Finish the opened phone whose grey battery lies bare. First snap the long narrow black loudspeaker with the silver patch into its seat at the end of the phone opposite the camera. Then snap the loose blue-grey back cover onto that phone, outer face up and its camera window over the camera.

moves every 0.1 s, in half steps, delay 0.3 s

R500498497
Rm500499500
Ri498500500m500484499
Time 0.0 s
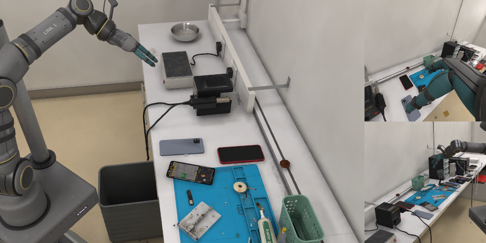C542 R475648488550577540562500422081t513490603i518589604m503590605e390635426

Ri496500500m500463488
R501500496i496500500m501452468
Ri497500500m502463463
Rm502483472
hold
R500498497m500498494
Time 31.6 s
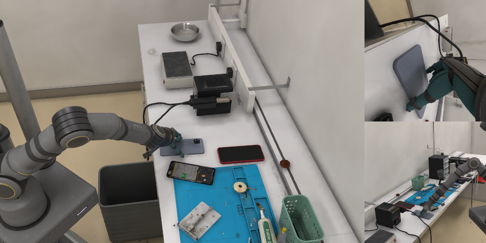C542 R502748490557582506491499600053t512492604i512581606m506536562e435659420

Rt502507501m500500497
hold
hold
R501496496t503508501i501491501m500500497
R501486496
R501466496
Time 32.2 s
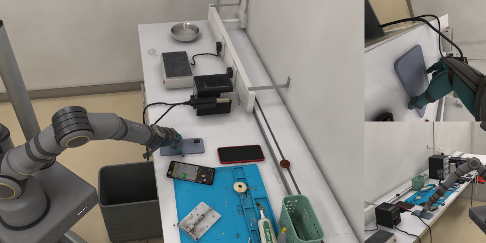C542 R502748490557582506491499600051t511495604i512581605m506536557e435659420

R502448491500502500500
R509446466500510500500t499508502m500501499
R517456437500520500500
R524474405500528500500
R529488388500532500500
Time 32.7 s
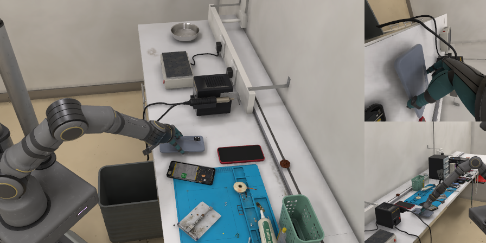C542 R502742489557582505492500600050t514495604i512580606m506536554e431655422

R531498387500532500500
R528504397500530500500
R521518422500522500500e507504462
R514530447500516500500e515512471
R505532474
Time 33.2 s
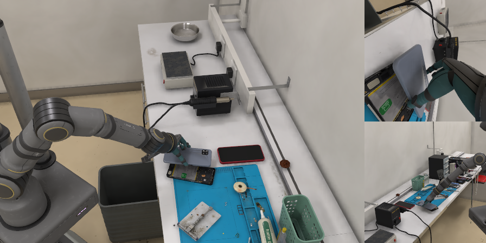C542 R508737467557582493513499599051t513495605i512580606m506537554e426649416

R501524488
R500512497
hold
hold
hold
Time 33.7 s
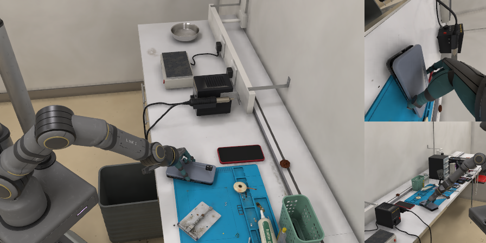C542 R510743458556582488522500598051t513495605i512580606m506537554e428651411

R500500500498500499500
R500502503497500498500
R499504504
R499504502
R500504500
R500506497
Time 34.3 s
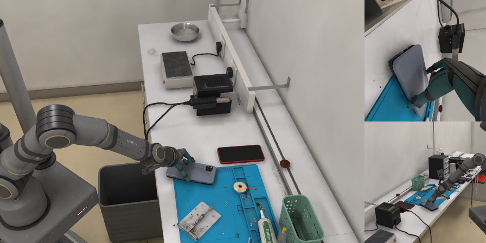C542 R510744459556582487522500598051t513495605i512580606m506537554e428651412

R500508497
R500508497
R498506499
hold
R498500499
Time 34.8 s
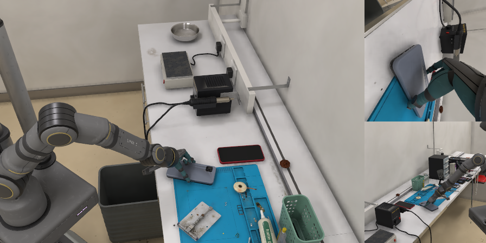C542 R510745459557581486522501597051t513495605i512580606m506537554e429651414

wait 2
Rt500504501i501496501
Rt499500500i500499500
R500498497t500499500i500501500
Rt500499500i500502500
Rt501498499i500502500
Rt500498499i500502500
Rt500497499i500506499m500499503
Rt500497499m500500505
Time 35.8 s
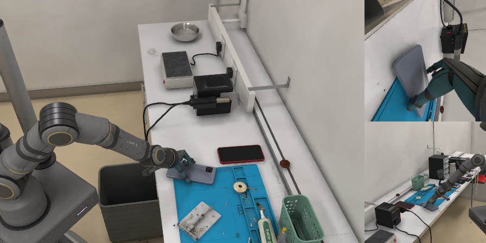C542 R510746459557581486522501597054t512493604i512582605m506537554e429652415

Ri501504499m500500505
Rt501499500m500500505
Rm500500504
hold
hold
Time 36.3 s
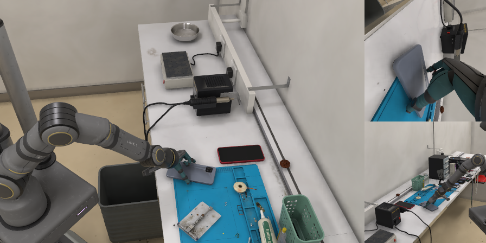C542 R510746459557581486522501597060t512490603i512587604m506537558e429652415

Rm500500501
hold
R500496500
R500494500
R501490498
R500486497
R500484497
R498486499
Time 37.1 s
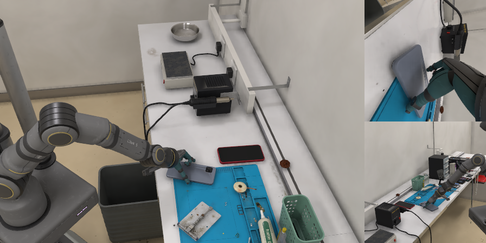C542 R510746459557581486522501597060t513490603i513589604m506537562e429652414

hold
R498496499
hold
hold
R501498496t500505501i500495501
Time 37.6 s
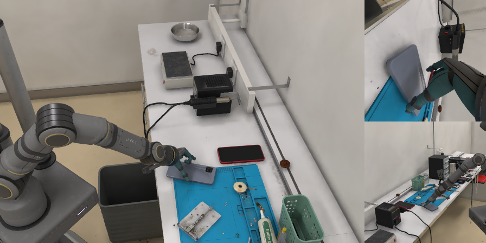C542 R510743459557581486522501597060t513490603i513589604m506537562e428651413

R504498495t500509500i500490498
R505498494t500511495i500489494
Rt500513489i500488488
R501502496t500510494i500496499
R498506499t500506499i500495499m500500498
R498510499t500501497i500498496m499500500
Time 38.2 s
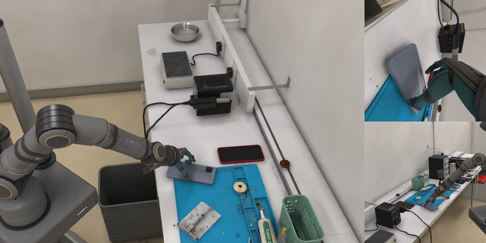C542 R511743458557581486522501597041t513502600i513575599m506537562e428651412

R498512499t500500498i500499498
R500512497t500503498i500498500m500500499
R500512497t500500498i500501499m500500501
R500512497t500500501i500498498m501500500
R500516497t500503501i501495498m500500498
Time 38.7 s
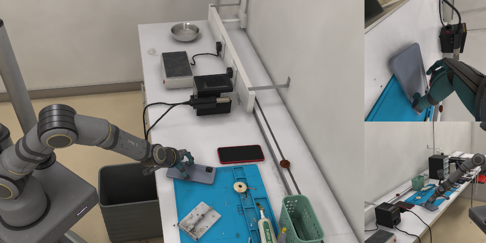C542 R511745458557581486522501597034t513508595i513571596m505537562e429652413

R500518497t501505500i501493498
R501522496m500500497
R501526496t502506500m500500497
R501528496499500502500t503505500i501495499
R501532496m500500497
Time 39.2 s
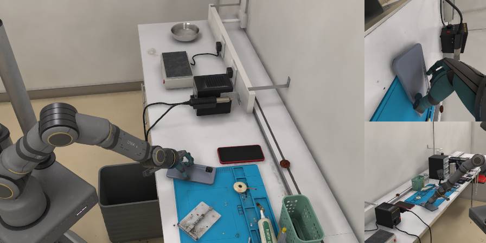C542 R511746459557581487522500597032t510509594i512569594m505537560e430652415

R501500498499500502500t504505499i501495499
R499498494t504504499i501496500m500500498
Rm500500498
R500500497m500500498
hold
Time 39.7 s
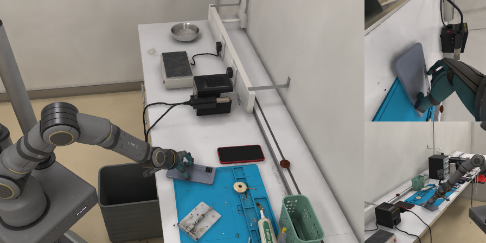C542 R511747459557581487523500597027t510512593i513567592m505537556e430653416

Rm500501498
R498498496t501500501i500500501m500501499
R498490496t502495507i499506508m500500502
R498476496t501486512i499518513m500498506
R494458495t500477510i500522510m500500507
R485442493t500478504m500500505
R469424488t500488500i501508499m500500505
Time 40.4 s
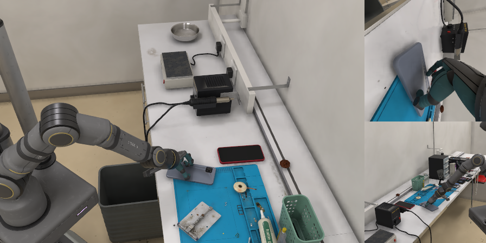C542 R511746458557581486522500597025t512514593i513566594m505538553e429652414

R455418483t500495499m500500503
R448424479
R451438482
R460454483
R473468489
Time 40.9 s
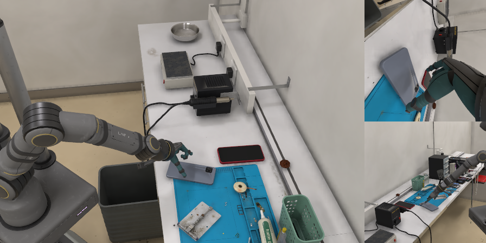C542 R506733457558581486523500597060t513490603i513589604m505536562e421645409

R485484493
hold
hold
hold
hold
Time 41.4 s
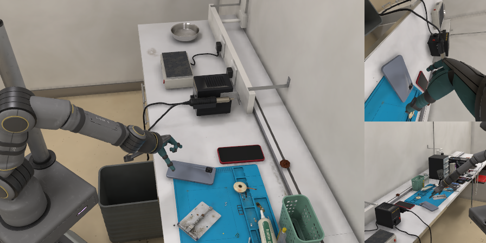C542 R498723454557581486522501597061t513489603i513589603m505537562e408638412

hold
hold
hold
hold
hold
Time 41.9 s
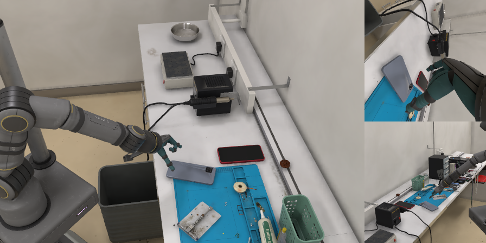C542 R498723454557581486522501597061t513489603i513589603m505537562e407638412

hold
hold
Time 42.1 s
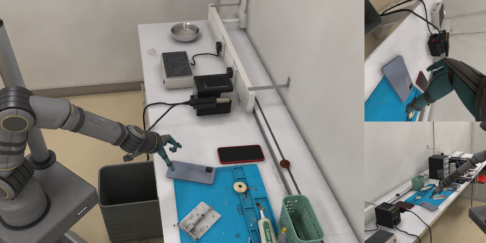C542 R498723454557581486522501597061t513489603i513589603m505537562e407638412

hold
hold
hold
hold
hold
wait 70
done
